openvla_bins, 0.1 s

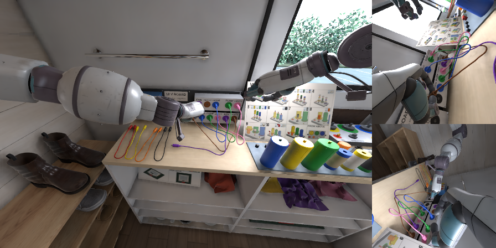R 278 -95 479, 6 25 97, -100 -4 7, 14, tips 24 34 133, 26 82 135, 8 55 93. L 29 -31 641, -5 23 97, -85 50 -17, 0, tips 24 -44 133, 28 -73 135, 9 -56 78. Base. Head 0 35. Camera 454, 0 -81 -58

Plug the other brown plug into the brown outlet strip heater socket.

128 128 128 128 128 128 30 128 128 128 128 128 128 128 128 128 134 124 129 127 141 130 0 128 128 128 128 128 128 128 128 128 128 128 128 128 128
